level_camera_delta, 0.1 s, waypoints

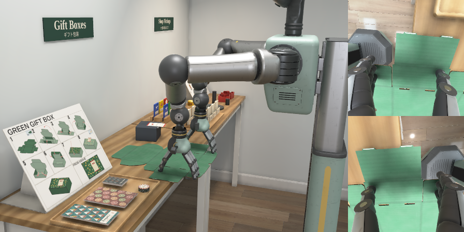R 129 612 1766, -1 100 0, 94 1 -33, 126, tips 0 -78 144, 23 74 147, 0 75 147, -23 74 146. L 28 611 1462, 0 100 -1, -94 0 33, 126, tips 0 77 145, 23 -74 147, 0 -74 147, -23 -74 147. Base. Camera 1408, 0 25 97, 100 -2 0

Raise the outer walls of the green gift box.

R501502500499501498494t500506502m500499500r500499500 L502502498499500498492t500493502m500500500r500500500 B501500500
